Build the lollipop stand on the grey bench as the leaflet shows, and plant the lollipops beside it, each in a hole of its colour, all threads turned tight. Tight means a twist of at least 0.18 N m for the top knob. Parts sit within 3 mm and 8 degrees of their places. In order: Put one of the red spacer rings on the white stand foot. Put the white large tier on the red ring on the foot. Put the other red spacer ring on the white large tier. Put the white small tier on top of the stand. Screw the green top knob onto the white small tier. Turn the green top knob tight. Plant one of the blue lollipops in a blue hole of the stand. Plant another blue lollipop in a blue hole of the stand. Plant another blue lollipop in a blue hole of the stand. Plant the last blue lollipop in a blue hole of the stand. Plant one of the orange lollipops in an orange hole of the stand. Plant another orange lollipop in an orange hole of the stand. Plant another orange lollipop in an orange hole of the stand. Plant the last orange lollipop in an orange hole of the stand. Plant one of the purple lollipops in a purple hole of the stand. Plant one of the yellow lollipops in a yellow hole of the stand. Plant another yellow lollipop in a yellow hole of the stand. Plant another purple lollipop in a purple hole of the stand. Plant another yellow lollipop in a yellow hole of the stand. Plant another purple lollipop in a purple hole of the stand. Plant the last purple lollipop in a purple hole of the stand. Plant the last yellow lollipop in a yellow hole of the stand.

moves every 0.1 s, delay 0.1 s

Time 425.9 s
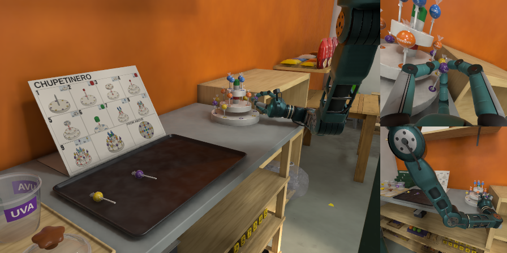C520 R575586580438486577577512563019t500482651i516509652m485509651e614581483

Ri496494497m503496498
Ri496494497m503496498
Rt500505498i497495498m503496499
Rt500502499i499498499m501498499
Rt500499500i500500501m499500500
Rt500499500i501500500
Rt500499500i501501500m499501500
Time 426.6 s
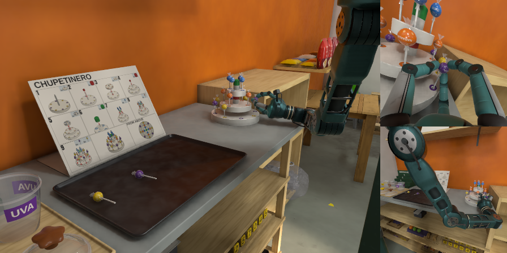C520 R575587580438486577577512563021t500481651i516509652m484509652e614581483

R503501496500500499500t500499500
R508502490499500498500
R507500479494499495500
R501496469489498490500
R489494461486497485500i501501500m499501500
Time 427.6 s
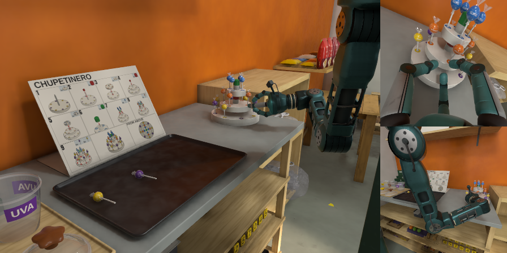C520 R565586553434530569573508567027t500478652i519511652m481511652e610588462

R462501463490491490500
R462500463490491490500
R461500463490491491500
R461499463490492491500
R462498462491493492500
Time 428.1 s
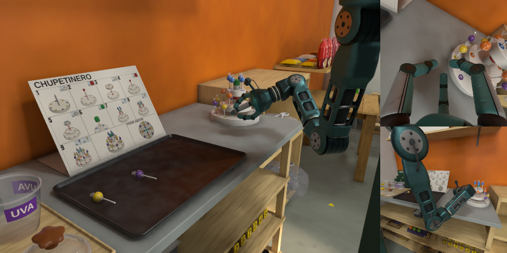C520 R546587534433554552565508576028t500477653i520511653m481511653e605588461

R463498461491494492500
R463498460491494492500
R463496460492495493500
R464496460492496494500
R465496459491496494500
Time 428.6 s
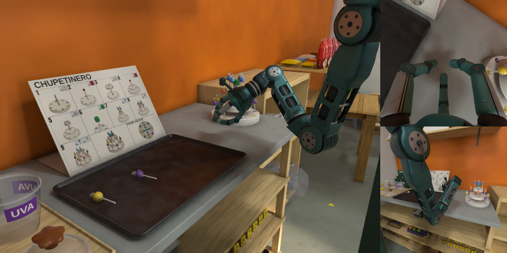C520 R524586511439572533557511581028t500477653i520511653m481511653e597587463

R465495459491497493500
R465495459492498493500
R465495458492498494500
R465495458492499494500
R465495459493499493500
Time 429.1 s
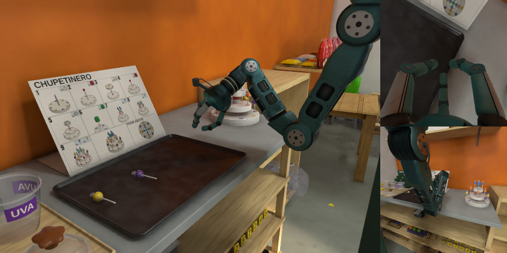C520 R505584488448584518556516582028t500477653i520511653m481511653e584584464

R465496459493499492500
R465496458493500491500
R465495458494501491500
R466496458495500490500
R466497458496500489500
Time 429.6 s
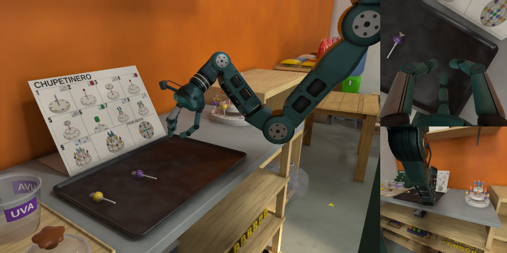C520 R486582465463593507559517579028t500477653i520511653m481511653e564576460

R466498457496501488500
R466499457497501487500
R468503460497502485500
R470508464497503484500
R478512473498502487500
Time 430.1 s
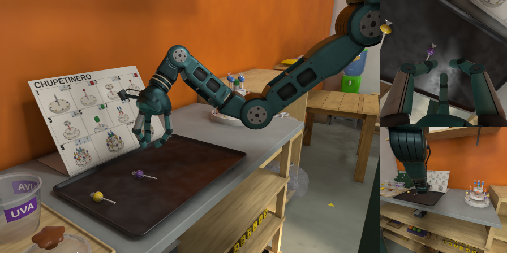C520 R470582444484599502562508578028t500477653i520511653m481511653e544560450

R490514487499501494500
R498514498
R501510502
R501506501
hold
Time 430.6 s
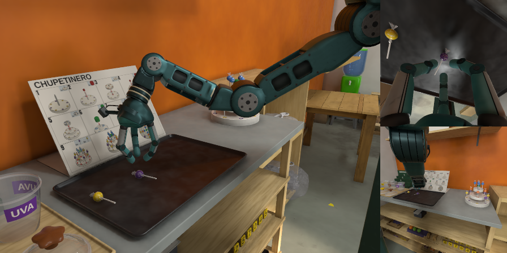C520 R464589434500600500565500576028t500477653i520511653m481511653e537552447

R499501500
hold
R500500501
hold
hold
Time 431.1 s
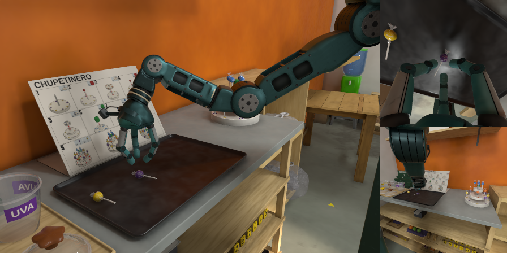C520 R463590434500600500565500576028t500477653i520511653m481511653e538552447

R500512500
R499523501
R499525501
R500521501
R501515500
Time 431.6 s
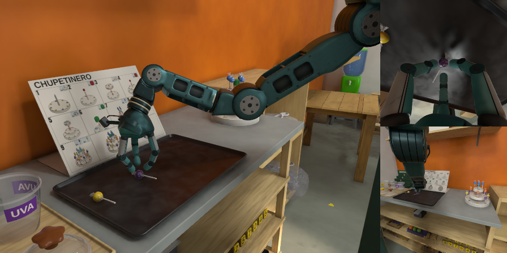C520 R463597435500600500565500576028t500477653i520511653m481511653e539554447

R500509500
hold
hold
hold
Rt500505500i495497500m504497500
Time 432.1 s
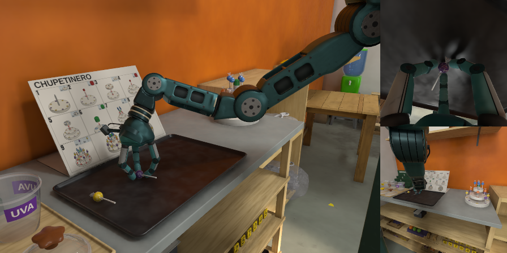C520 R463602435500600500565500576028t500477653i520511653m481511653e540555447

hold
Rt500505500i495497500m505497500
Rt500501500i495497500m505497500
Rt500503499i496498498m504498498
Rt500507497i492495495m508495495
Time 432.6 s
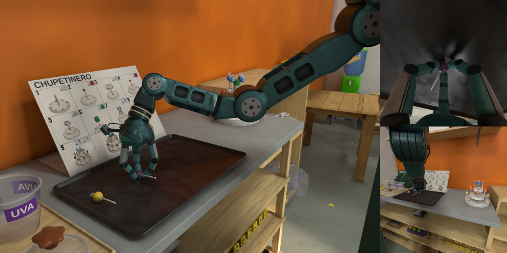C520 R463602435500600500565500576020t500481653i516509654m484509654e540555447

Rt500510495i489493493m512493493
Rm511493494
hold
hold
R502482502501500501500
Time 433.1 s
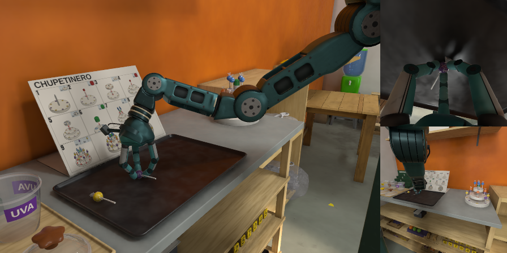C520 R463602435500600500565500576018t500482652i515508652m485509652e540555447

R505466506503500504500
R513468519508501510500
R522480531512501514500
R529487539513502515500
R531491543513502514500
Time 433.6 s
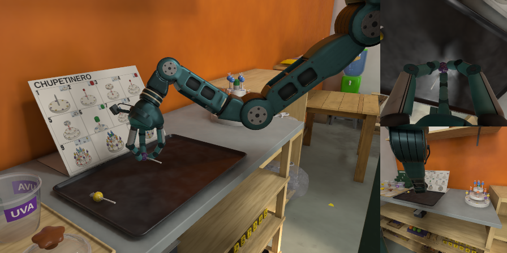C520 R466590440489599508566501575018t500482652i514508652m485509652e546563448

R532495545513502513500
R532497546513503513500
R532498546513503512500
R533498546512503511500
R533498546512503511500
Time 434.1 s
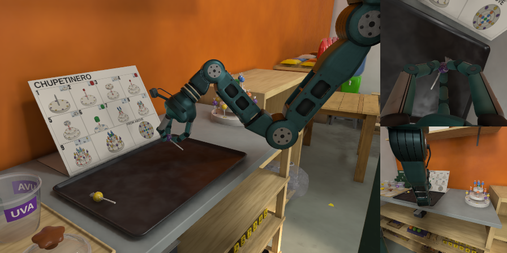C520 R484586467463587533569502573018t500482652i514508652m485509652e567579452

R533497545512503510500
R533496544513504510500
R533496543513505510500
R534495542513505509500
R534494542513506509500i490494495m510493494
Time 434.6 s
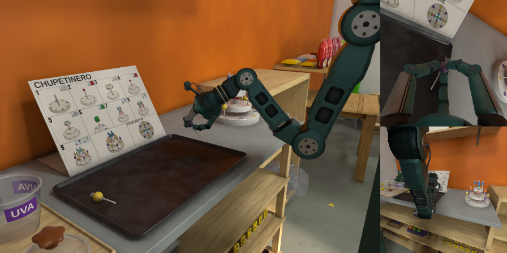C520 R502583492450568553573500568018t500482652i514508652m485509652e590587454

R534494542513507509500m510492494
R534493542513507509500m510492494
R535494542513508508500m510492494
R535494541514509508500i491494495m510492494
R535495541514509508500i491494495m510492494
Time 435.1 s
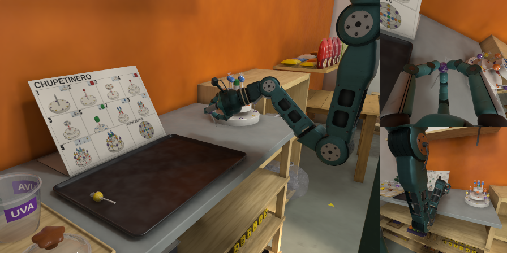C520 R520579515448544573581498559018t500482652i514508652m485509652e606590448

R536496541514510508500i491494495m510492494
R536497540514510508500i491494495m510492494
R536498540514511508500i491494495m510492494
R536501540515512508500i491494495m510492494
R536503539517514509500i491494495m510492494
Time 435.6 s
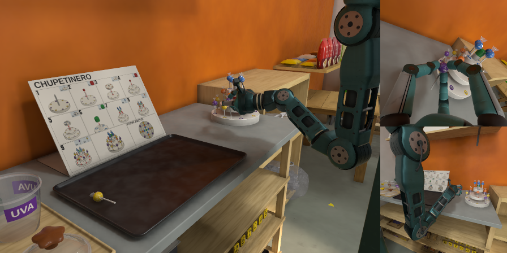C520 R540576538458516589590498543018t500482652i515508652m485509652e612589440

R529507530515513508500i491494495m510492494
R519512519510510505500i491493495m510492494
R509512510506506502500i491493495m510492494
R504509504i491493495m510492494
R500504500i491493495m510492494
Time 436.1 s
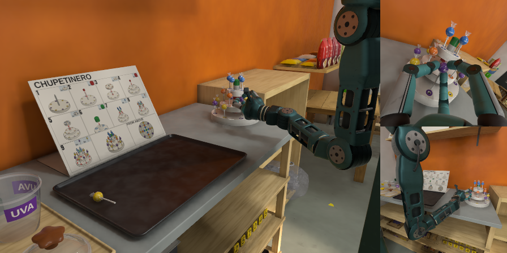C520 R554580552475492597597502525018t500482652i515508652m485509652e611589440

R499502499i491493495m510492494
Ri491493495m510492494
Ri491493495m510492494
Ri491493495m510492494
Ri491493495m510492494
Ri491493495m510492494
R500502500i491493495m510492494
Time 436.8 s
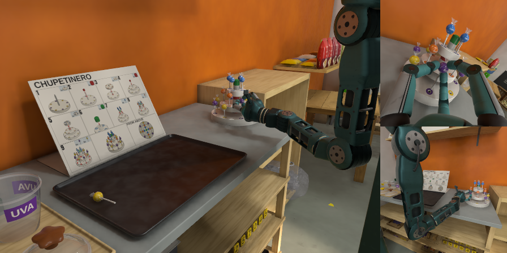C520 R554581552476491597597501525018t500482652i515508652m485509652e611589440

R500504500i491493495m510492494
R500505500i491493495m510492494
R500505500i491493495m510491494
R500506500i491493495m510491494
R501506500i491493495m510491494
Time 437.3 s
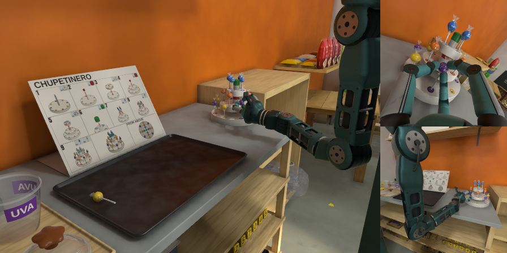C520 R554583552475491597597501525018t500482652i515508652m485509652e611589440

R501505500i491493495m510491494
R500506500i491493495m510491494
R500506500i491493495m510491494
R500504500i491493495m510491494
Ri491493495m510491494
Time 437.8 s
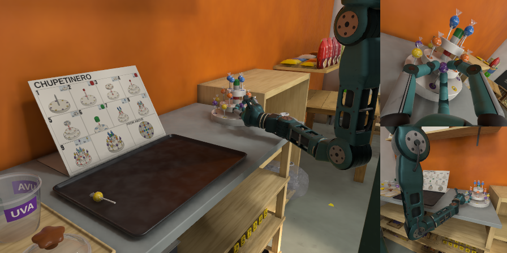C520 R554586552475491597597501525018t500482652i515508652m485509652e611589440

Ri492493495m510491494
Ri492493496m510491494
Rt500508497i492494496m509492495
Rt500504499i497497499m504496498
Rt500499500i500500499m499500500
Ri501500500
Rt500498500i501501500m499501500
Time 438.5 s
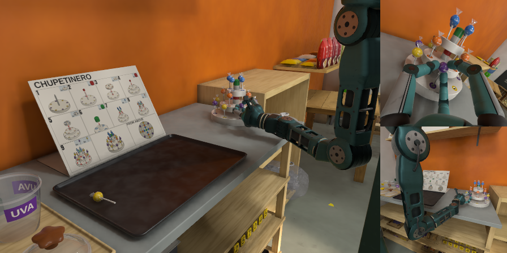C520 R554587552475491597597501525020t500481653i516509652m484509653e611589440

Rt500498500i502501500m498501500
Rt500497500i503502500m497502500
Ri502501500
Rt500500499i502501500
hold
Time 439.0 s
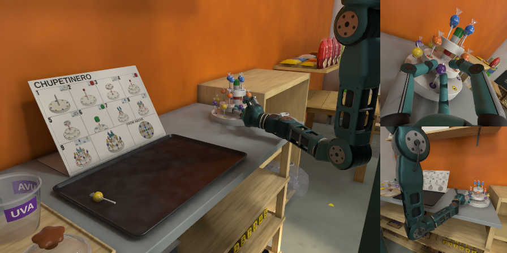C520 R554587552475491597597501525027t500477653i518511653m481511653e611589440

Rt500500499
R501502496499500500500t500499501
R502504490497500499500t500499501
R498503481495498498500
R491500473495495498500
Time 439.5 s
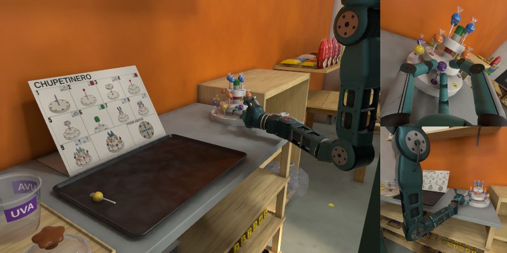C520 R554588549475494597597501525028t500477653i519511652m481511653e612589438

R476499471495491496500
R461500474494486494500
R453501478494484493500
R450502481494483493500
R450502481494483493500
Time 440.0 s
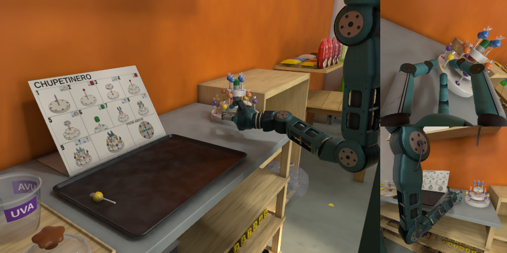C520 R536588535455508589589496545028t500477653i519511652m481511653e615589436

R450501480494484493500
R450500477493484493500
R451499475492485493500
R453498473491486494500
R455497471491486494500
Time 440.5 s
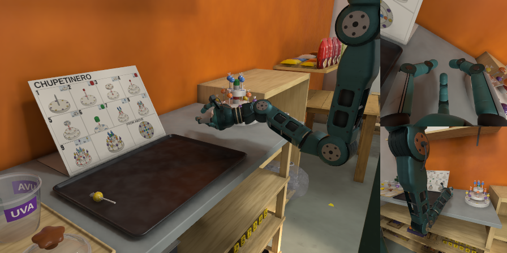C520 R509589522434525571572493569028t500477653i519511652m481511653e606590448

R457496468490487494500
R459494465489489494500
R462493462488490493500
R464493460487491493500
R466493458487493493500
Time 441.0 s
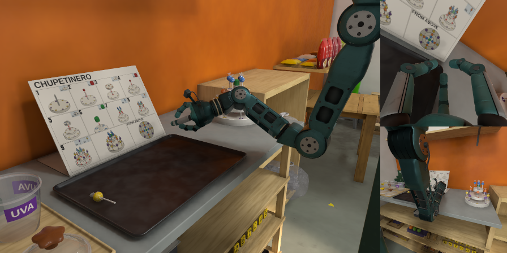C520 R486587503426545550556500583028t500477653i519511652m481511653e592587456

R468493456486494492500
R470493455486494491500
R472493454486496490500
R474493453486497489500
R475492452486498488500
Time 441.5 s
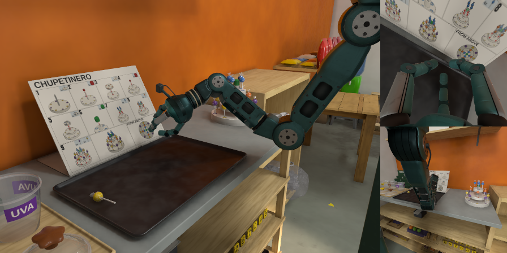C520 R470584478432568529549513586028t500477653i519511652m481511653e574581458

R476492451486499488500
R477492450486500487500
R478491450487501486500
R479490450488501486500
R480490450488501487500
